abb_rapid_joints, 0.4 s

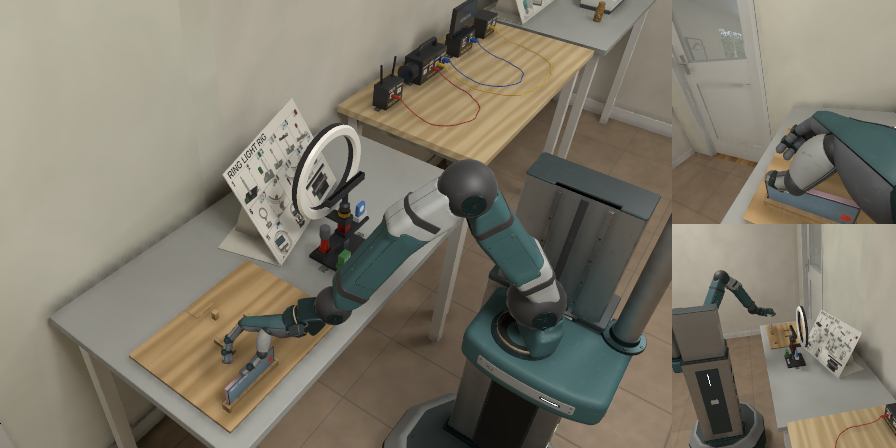R joints 50 27 121 -27 56, 478 -437 126, 71 -7 -70, -2 -100 7, 29, tips 15 25 124, 21 68 125, 4 68 126. Torso joints 519. Base. Camera 979 147 1148, -62 -44 -65, -60 80 3
MoveAbsJ [49.7,27.5,121.1,-27.4,55.8], vmax, fine, tool0;
g_MoveTo 28.6;
Set_thumb [15.0,24.8,124.0];
Set_index [21.1,68.3,125.3];
Set_middle [4.1,68.5,125.8];
Set_torso [519.1];
Set_base [0.0,0.0,0.0];

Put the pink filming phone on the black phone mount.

MoveAbsJ [53.1,28.1,125.7,-32.0,54.7], vmax, fine, tool0;
g_MoveTo 29.0;
Set_thumb [14.9,25.0,124.0];
Set_index [20.9,68.5,125.3];
Set_middle [4.1,68.5,125.7];
Set_base [0.2,0.0,0.0];
